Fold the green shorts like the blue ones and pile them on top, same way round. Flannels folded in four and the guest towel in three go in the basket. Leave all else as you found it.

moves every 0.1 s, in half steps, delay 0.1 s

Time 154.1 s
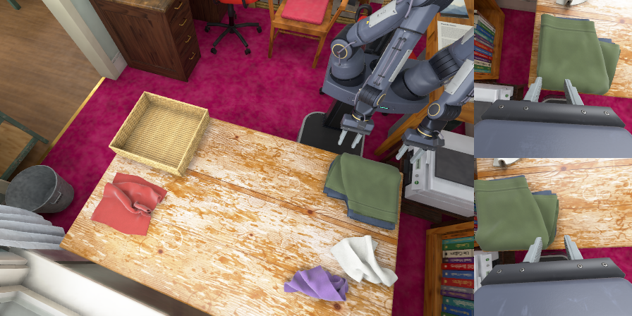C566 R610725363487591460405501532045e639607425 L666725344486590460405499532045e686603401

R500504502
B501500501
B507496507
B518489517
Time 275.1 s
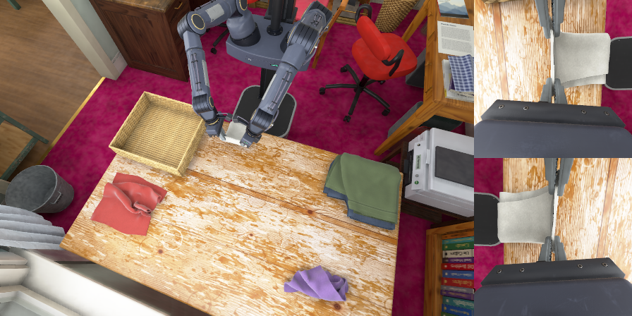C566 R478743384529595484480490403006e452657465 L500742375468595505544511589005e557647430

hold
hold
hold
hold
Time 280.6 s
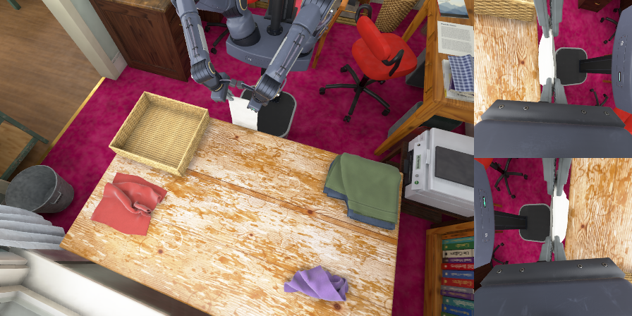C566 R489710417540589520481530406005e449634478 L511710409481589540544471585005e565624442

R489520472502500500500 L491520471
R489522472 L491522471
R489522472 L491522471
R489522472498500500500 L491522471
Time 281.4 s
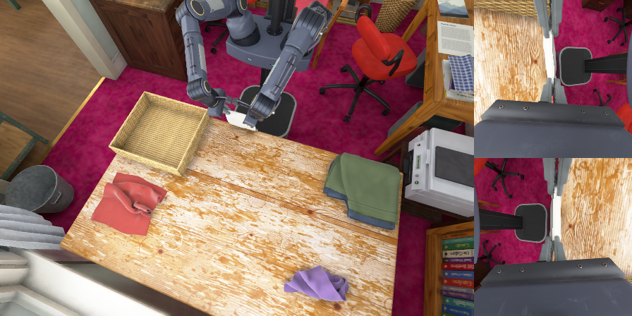C566 R485719404540589520481529406005e453646469 L507719397481589541544471585005e559638434

R490526478496500501500 L492526477496500501500
R493524481 L495524481496500501500
R495514489 L497516488
R500506498499500502500
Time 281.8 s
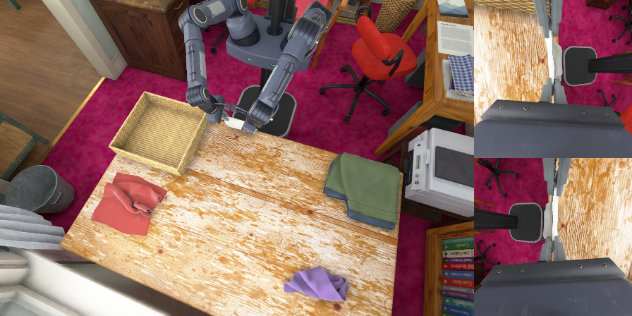C566 R483724399540590517480527406005e455652465 L505724391480590538544474586005e557644432

hold
hold
hold
hold
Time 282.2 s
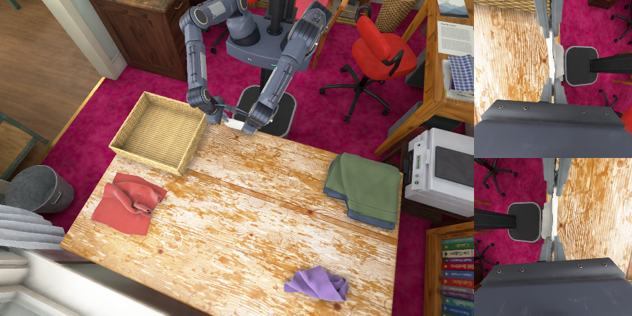C566 R483724399539591517480526405005e455652465 L505724391480590538544474586005e557645431

hold
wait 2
R495514489494500501500 L497514488494500501500
R490526476488500503500 L494526475488500503500
R488534470486500503500 L492534469484500504500e487518497
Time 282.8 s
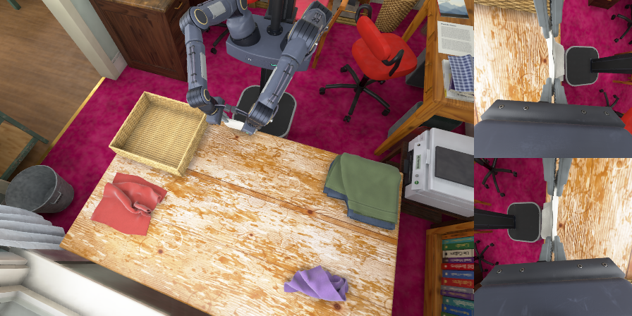C566 R482725398539591515480524405005e455653465 L505725390479591536544476586005e556645431

R488532470485500506500 L492532469485498506500
R489532472483500506500 L491530471485500506500
R489530472483500506500 L491532471483500506500
R489532474483500506500 L491530471483500506500
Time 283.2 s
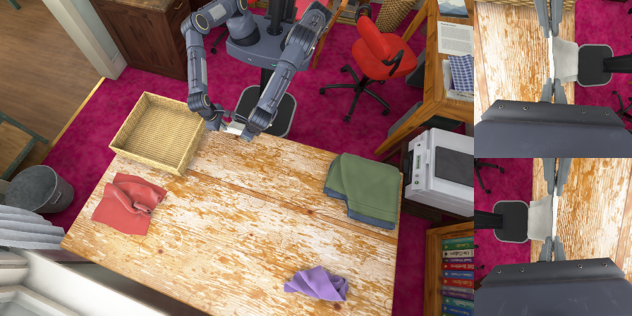C566 R480732391536593506480514403005e456656463 L503732383476593527545486588005e555649430

R489530474483500506500 L493530473483500506500
R489530474483500506500 L493530473481500505500
R489530474481500507500 L493530473479498505500
R490528476479500507500 L494528475479498507500
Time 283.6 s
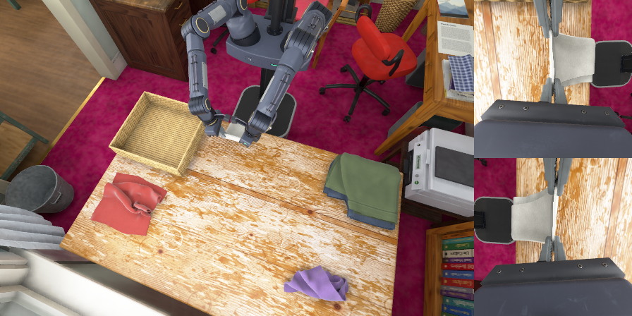C566 R478738385532595495480502402005e456659462 L500738377472595516545498589005e554652429

R490528478479500507500 L494528477481500507500
R491526480479500507500 L495528479479500507500
R493528481479500507500e485506508 L495528481477500508500
R494524483477502508500 L496522483477500508500
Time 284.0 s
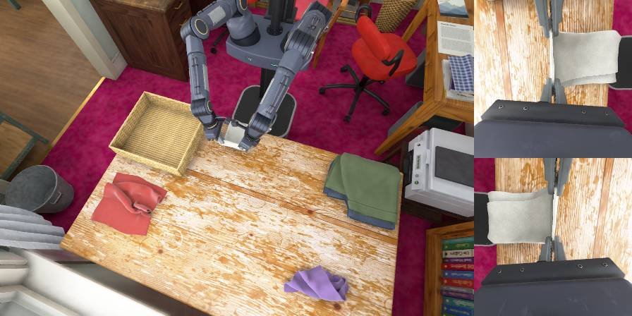C566 R476745380528594482480487403005e454660463 L499745372468595503545513589005e555652429

R494522485476502510500 L496522483477500508500
R493520487476500510500 L497522486475500508500
R496520491479500507500 L499518490477500508500
R497512497486500503500 L500510494484500504500
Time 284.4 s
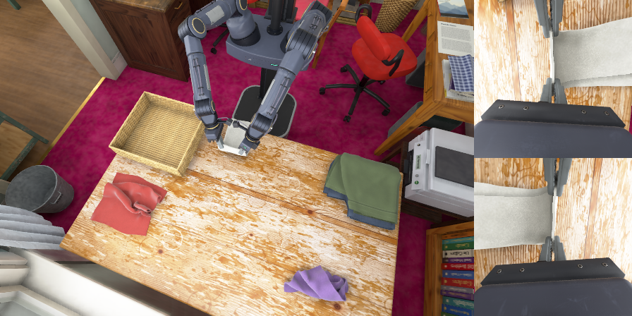C566 R475749376522592467481471406005e451660464 L497750368462592488544529585005e556651429

R500504500
hold
R500500502499500502500
hold
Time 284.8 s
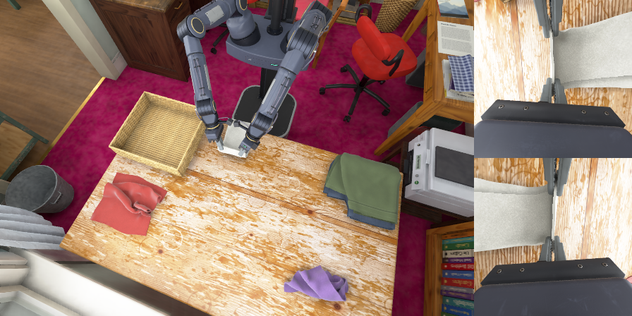C566 R475751375521590461481465408005e451660465 L497751367461590482543536583005e557651429

hold
R497510495 L499512496
R493520489 L495522489499500502500
R493528489 L495528487
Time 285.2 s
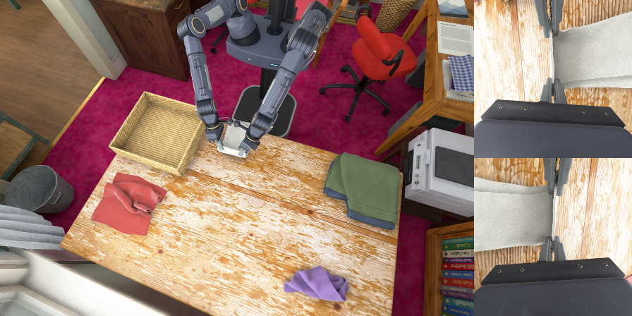C566 R474751375520590461481464408005e451660465 L497751367461590482543536583005e556651428

R493524489 L497524488
R496522491 L498520492
R496518493 L498520492
R497518495 L500520492
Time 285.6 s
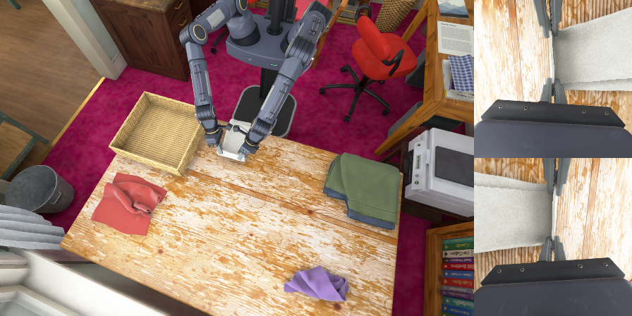C566 R473757372520590461481465408005e452666463 L496757364460590482543536583005e556658427

R497516495 L499518494
R498512499 L501510498
hold
R500500502499500502500 L502500501
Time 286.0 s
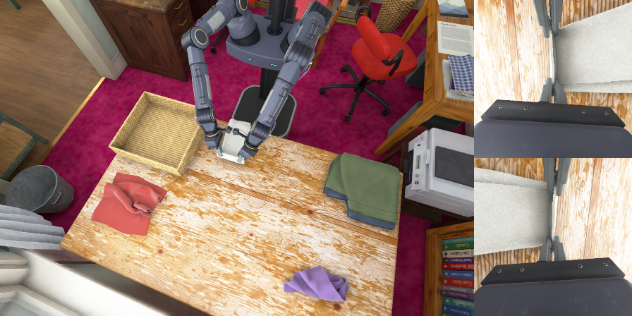C566 R473760371520590461481465408005e453670462 L495760363460590482543536583005e555662426

hold
hold
R498500500498500500510 L500500500500500500510
R500498500498500500520 L500500500500500500520
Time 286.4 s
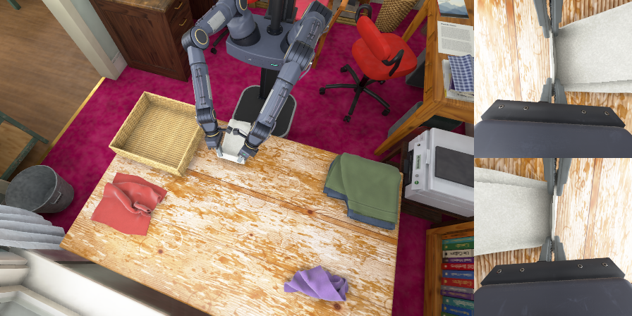C566 R473760370520590461482464408005e453669462 L495760363460590482543536583005e555662426

R500498500 L500498498
R500496498498500500529 L501496498500500500529
R500494498 L500494498
R500488500500500500507 L500490500500500500516
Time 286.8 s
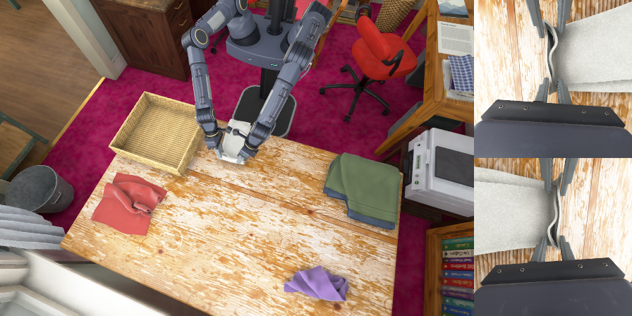C566 R472760370520590460482464409033e453669462 L495760362460590482543536583024e555662426

R498480500 L502480500
R499470502498500500503 L504470499498500500500
R500462508496500501500 L507462504494500501500
R502454516495500503500 L509454512492498502505
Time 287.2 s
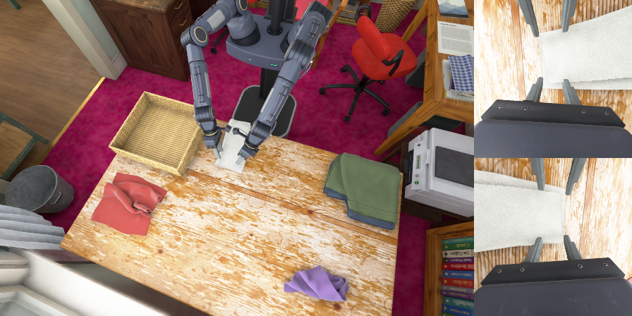C566 R472755370520589460481463409043e452667462 L496756361460590482543536583040e556659426

R502448526493500504500 L514446523493500504500
R506446532490500502500 L517444527493500504500
R503464522 L513464517494500501500
R502488510498500500503 L504488507
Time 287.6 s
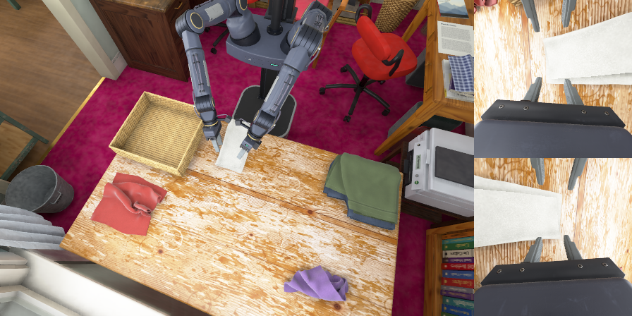C566 R472745374518587455482458411043e450654467 L498745365458588477541542581045e560646429

R500502502
hold
hold
L501500504
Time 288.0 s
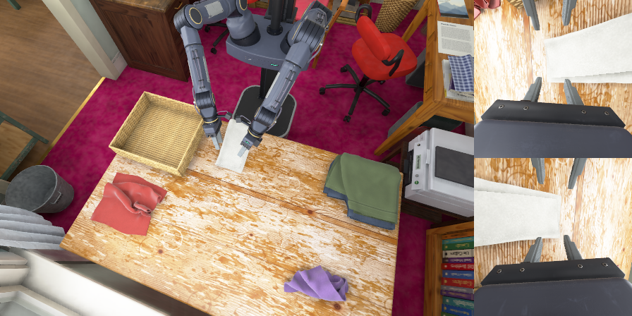C566 R472743375518587454482457412044e450652468 L498743366458587476541543580045e560644430

hold
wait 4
R502500501
hold
hold
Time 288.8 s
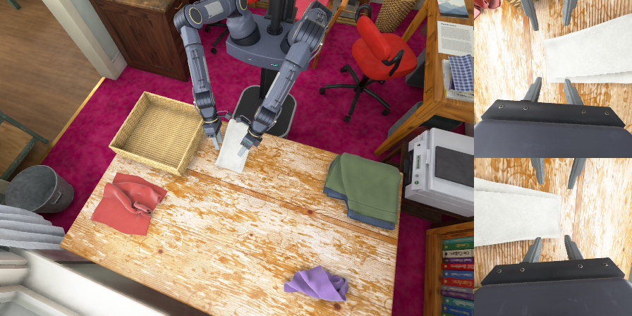C566 R472743375518587454482457411046e450652468 L498743366458587476541542580045e560644430

hold
R512498538489500505500 L514500540489500505500
R523496577478500510500 L530496577477500508500
R532494595471500509500 L536490594471500509500
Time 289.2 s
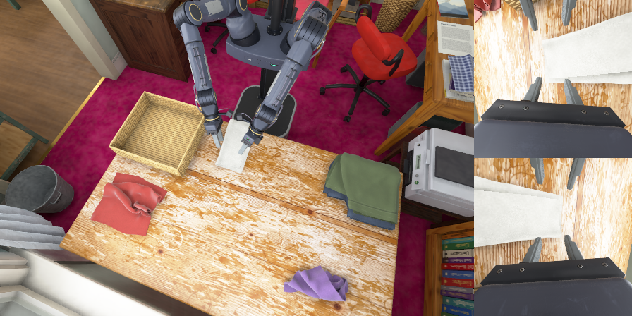C566 R474742383515584447484450415046e452642471 L501743373456584469540550577045e565637432

R531496591473498509503 L532494587471500509500
R528498588473498509500e627430497 L529500583472500511500e543478506
R523496585471500509504e618458495 L529498583472500511500e539490498
R519496584472502511500e595480493 L529496583471500509500
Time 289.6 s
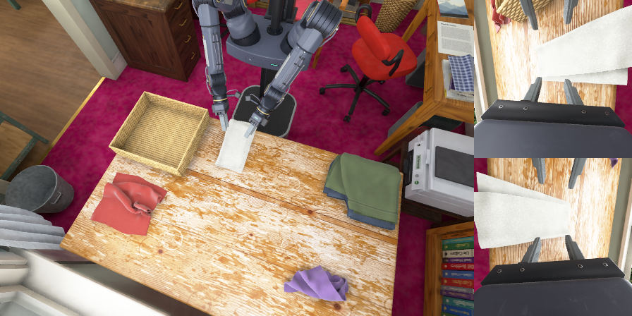C566 R480741401510572431488432427050e476627471 L508741392450572452536568565045e573632434

R521498583472502511500 L527494582471502509500
R523508583474500511500 L527506584473502509500
R524522589475500508500 L528518588474500511500
R524538589475500508500 L528534586476500510500e463578466
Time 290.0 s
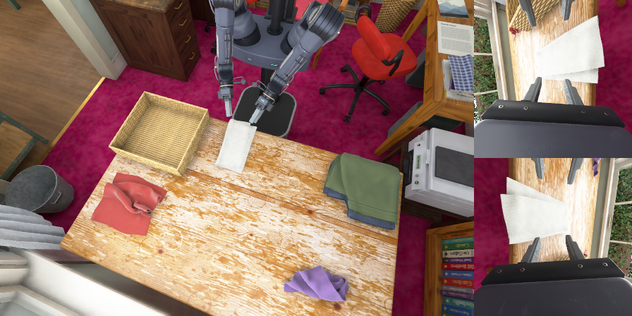C566 R484741417505560420493420440050e488628469 L513741407446560441532580551045e573633432

R526552586475500508500 L527548584475500508500e451608461
R519558567475500508500 L521556567475500508500e444630467
R513560550477500508500 L515562550477500508500e449634476
R509556527483500506500 L504564526483500506500
